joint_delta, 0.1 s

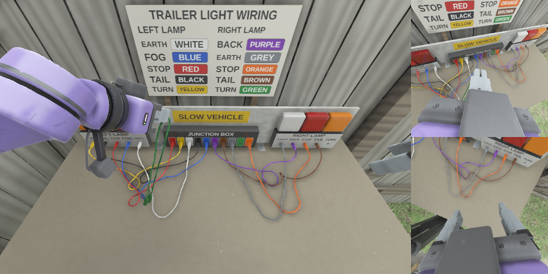R joints 145 102 73 122 -27 -132 42, 375 -406 302, 31 21 -93, 54 -84 0, 80. L joints 109 57 114 135 -65 -98 85, 423 96 386, 69 -34 -65, -45 -89 -1, 2. Torso joints 748. Base. Head 0 46. Camera 130 1 625, 69 1 -72, 1 -100 0

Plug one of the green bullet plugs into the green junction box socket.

L472385458490423527539498
